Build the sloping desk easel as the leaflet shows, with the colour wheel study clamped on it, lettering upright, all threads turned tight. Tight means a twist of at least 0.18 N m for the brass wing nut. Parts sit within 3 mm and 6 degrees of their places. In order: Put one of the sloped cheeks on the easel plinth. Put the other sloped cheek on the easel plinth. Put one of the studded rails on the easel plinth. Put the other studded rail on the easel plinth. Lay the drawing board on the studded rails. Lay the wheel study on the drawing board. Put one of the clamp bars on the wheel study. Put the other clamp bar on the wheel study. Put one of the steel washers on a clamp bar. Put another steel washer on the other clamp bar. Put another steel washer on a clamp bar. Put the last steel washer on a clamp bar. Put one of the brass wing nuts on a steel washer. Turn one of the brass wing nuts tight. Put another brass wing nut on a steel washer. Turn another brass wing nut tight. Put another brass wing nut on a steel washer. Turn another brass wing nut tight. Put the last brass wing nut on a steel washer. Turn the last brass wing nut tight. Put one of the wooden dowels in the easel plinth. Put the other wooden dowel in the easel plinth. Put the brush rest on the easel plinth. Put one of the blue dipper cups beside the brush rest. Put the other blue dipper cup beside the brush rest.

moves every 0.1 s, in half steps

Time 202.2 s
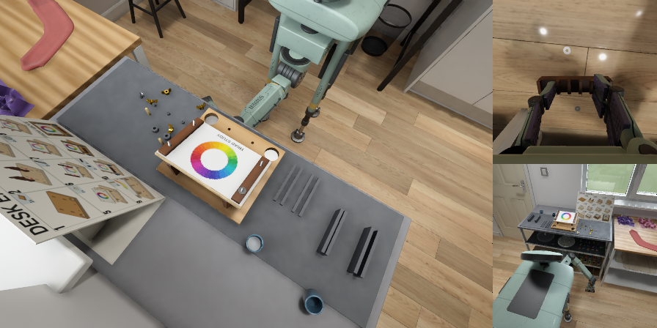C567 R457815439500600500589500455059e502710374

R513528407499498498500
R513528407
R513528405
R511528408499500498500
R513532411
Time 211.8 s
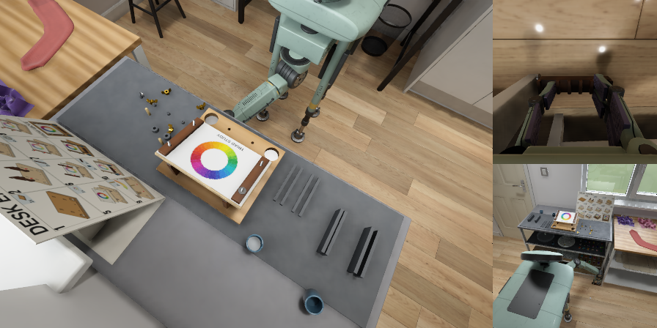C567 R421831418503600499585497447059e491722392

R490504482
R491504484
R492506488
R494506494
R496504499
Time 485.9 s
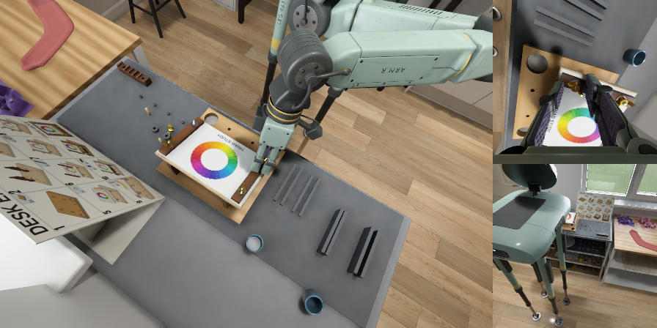C567 R517620302486597478486476404037e613566335

R500500500504474507500
hold
R500500500500500500500
hold
R500500500500500500463
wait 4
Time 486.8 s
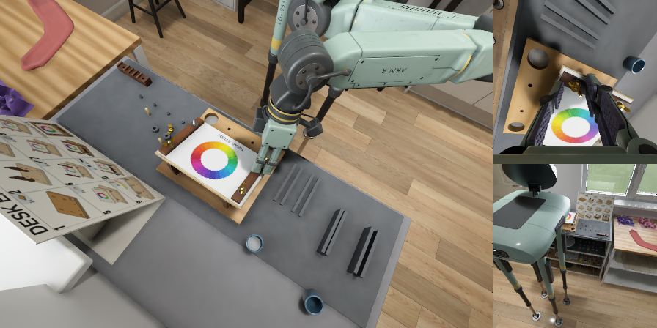C567 R517620302486597478492477403035e614566335

hold
hold
hold
hold
hold
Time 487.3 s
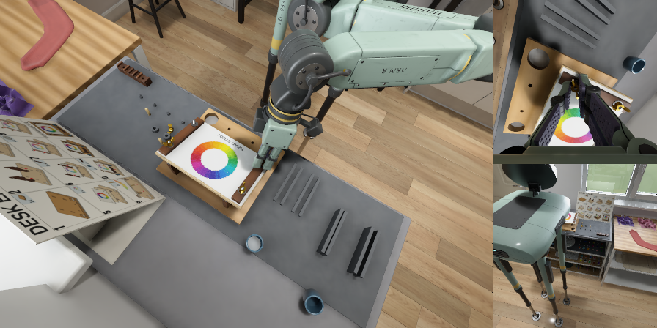C567 R517620302486597478492477403011e614566335

hold
hold
R500498500499508498500
R500498500492544490500
R500498500487584481500
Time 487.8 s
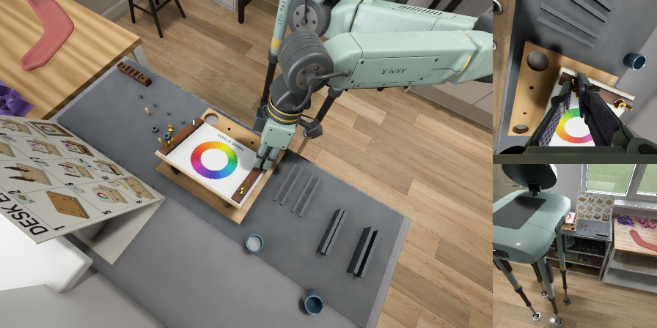C567 R517620302486597478479475405011e614566335

R502500499485606475500
R502500499483610474500
R500498500484612476500
R500498500484610476500
R500498500485612473500
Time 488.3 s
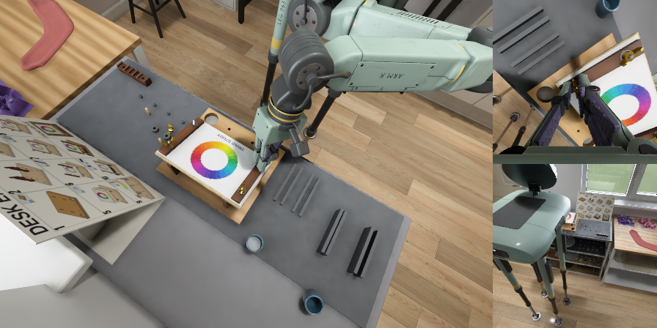C567 R517620302486597478407480470011e614571333

R500500500485612473500e499524490
R500500500484610476500
R500498500484610476500
R500498500483612474500
R499498498485612475500
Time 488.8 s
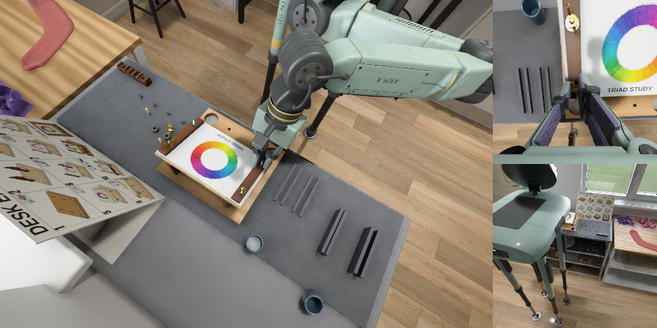C567 R517620302487597478424505565011e613576332

R499500498485608475500
R500498500485612473500
R501498502484612476500
R500498500485610475500
R500500500485612475500
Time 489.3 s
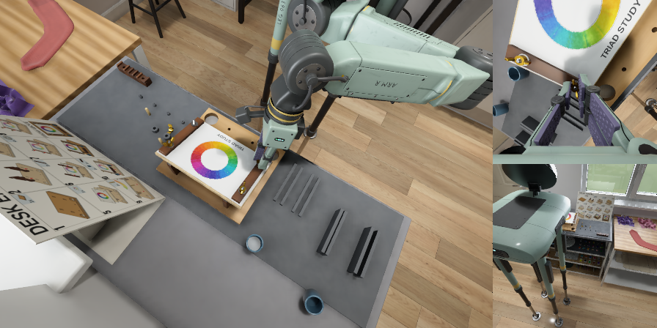C567 R517620302486597478516524596011e613579330

R498498501484610476500
R498498501484612476500e494516494
R498498501485610473500
R500500500485608475500
R501500502484612476500
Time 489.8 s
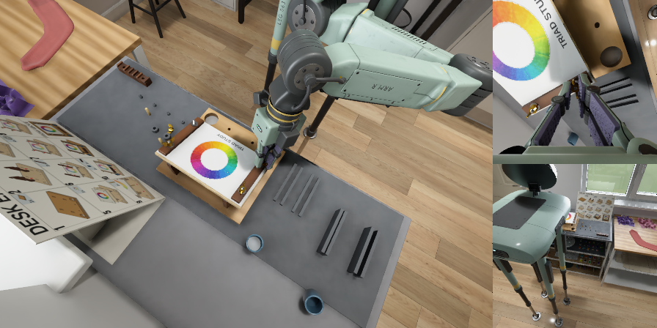C567 R517620302486597478592520533011e612583329

R501498502484612476500
R501498502483612474500
R500498500485612473500
R500500500485610473500
R500500500483612474500
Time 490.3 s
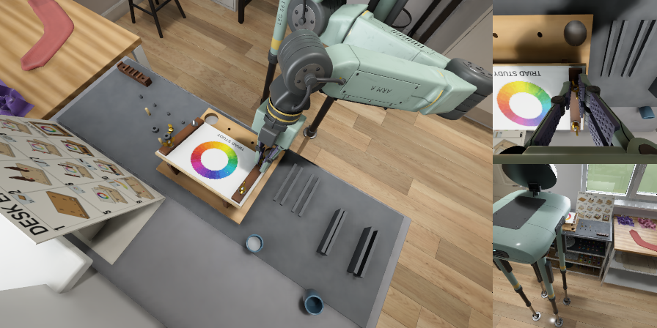C567 R517620302486597478578497438011e611585328

R501498502484604478500
R501498502491566484500e499512496
R500498500496524493500
hold
hold
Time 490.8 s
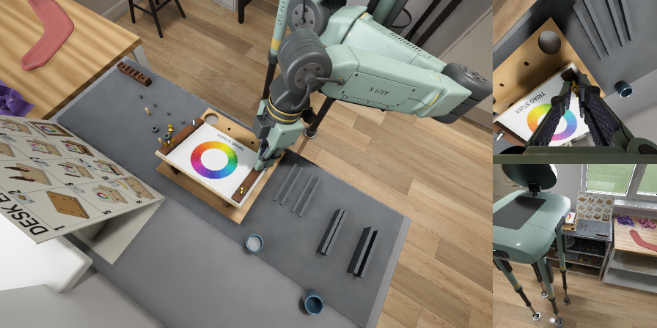C567 R517620302486597478538485409011e611587328

R500500500500500500500
R500500500500500500526
hold
hold
hold
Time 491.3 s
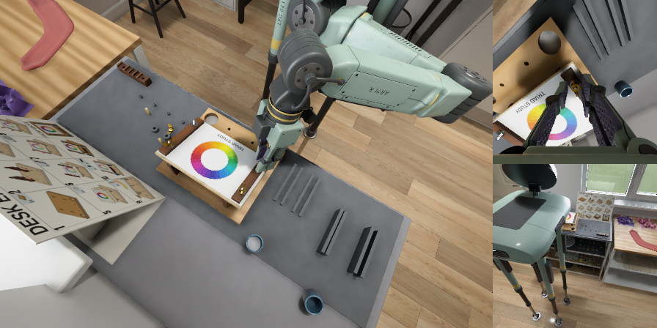C567 R517620302486597478538485409027e611587328

hold
hold
R500500500501490502500
R500500500506452511500
R500500500513412521500
